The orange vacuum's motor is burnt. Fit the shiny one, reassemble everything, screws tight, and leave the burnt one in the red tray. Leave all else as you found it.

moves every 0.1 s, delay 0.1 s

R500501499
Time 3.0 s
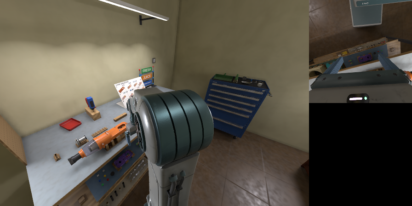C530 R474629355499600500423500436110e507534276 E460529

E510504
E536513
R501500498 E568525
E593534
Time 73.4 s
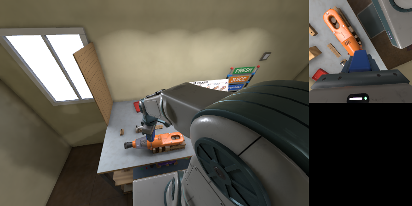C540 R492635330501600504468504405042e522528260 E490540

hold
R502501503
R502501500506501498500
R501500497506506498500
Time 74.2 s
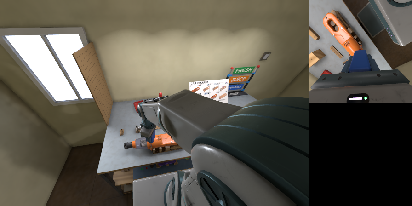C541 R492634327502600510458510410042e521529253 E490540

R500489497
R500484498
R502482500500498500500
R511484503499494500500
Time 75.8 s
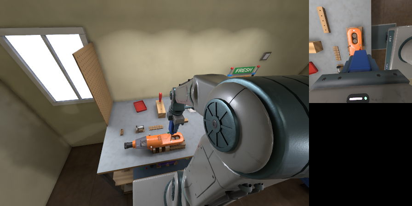C541 R526632342501600500518500402042e527528266 E490540

hold
hold
R502501500
R505503501
R506506502
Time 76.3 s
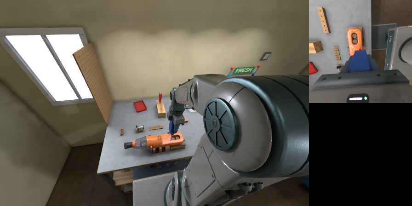C541 R527633342501600500518500402042e527528266 E490540

R504508501
R501509500
R500510500
R500509500500499500500
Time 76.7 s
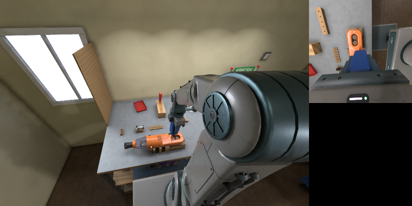C541 R528636343501600500518500402042e528528269 E490540

R500510499
R500508499500500500500
R500507499
hold
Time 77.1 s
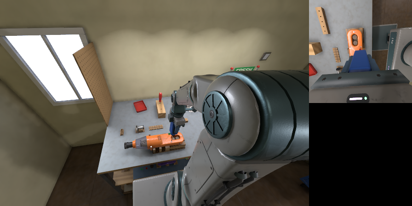C540 R528636343501600501518500402042e528528269 E490540

R500507500
R500507500
hold
hold
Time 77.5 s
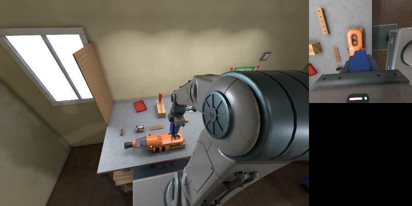C540 R528636343501600500518500402042e528528269 E490540

hold
hold
R500507500
hold
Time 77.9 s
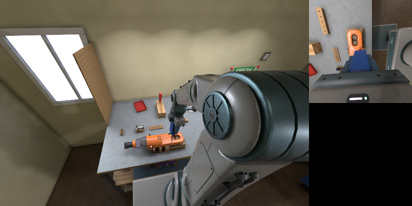C540 R528636343501600500518500402042e528528269 E490540

R500507499
hold
R500507500
R500507500
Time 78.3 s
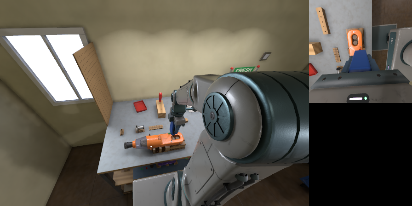C540 R528635343501600500518500402042e528528269 E490540

hold
R500507499
hold
R500507500
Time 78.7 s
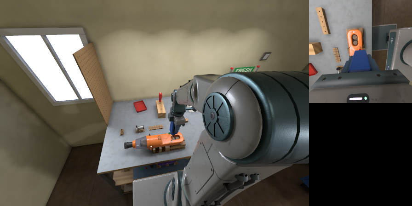C540 R528635343502600500518500402042e528528269 E490540

R500507500
hold
hold
R500507499
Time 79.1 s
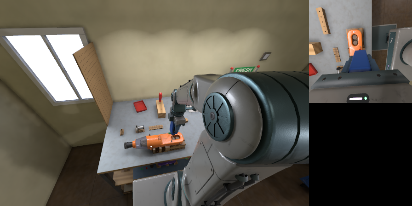C540 R528635343501600500518500402042e528528269 E490540

hold
hold
R500507500
hold
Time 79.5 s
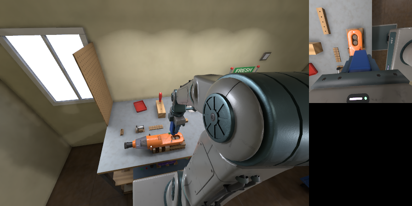C540 R528635343501600501518500402042e528528268 E490540

hold
hold
hold
hold
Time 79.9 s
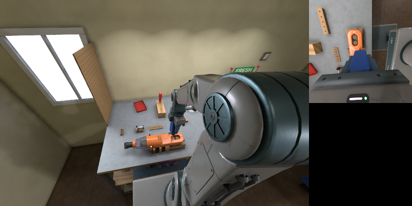C540 R528635343501600500518500402042e528528268 E490540

hold
hold
hold
hold
